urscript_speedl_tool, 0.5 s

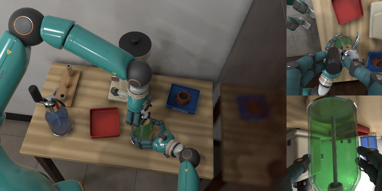R 43 1042 491, -67 38 64, -69 0 -72, 81, tips 0 -50 146, 12 49 147, -12 47 147. L 15 859 456, 0 100 0, 29 0 96, 30, tips 0 25 145, 12 -22 147, -12 -23 147. Base. Camera 1142, 4 85 53, 100 -4 0

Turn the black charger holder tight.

speedl(in_tool([0.000, 0.000, 0.000, 0.00, 0.00, 0.00]), a=5) # right
rq_move(120) # right
set_thumb([0.000, 0.000, 0.000]) # right
set_index([0.000, 0.000, 0.000]) # right
set_middle([0.000, 0.000, 0.000]) # right
speedl(in_tool([0.000, 0.001, -0.001, 0.00, 0.00, 0.00]), a=5) # left
rq_move(239) # left
set_thumb([0.000, -0.028, -0.007]) # left
set_index([0.000, 0.023, -0.005]) # left
set_middle([0.000, 0.023, -0.005]) # left
set_base([0.000, 0.000, 0.000])
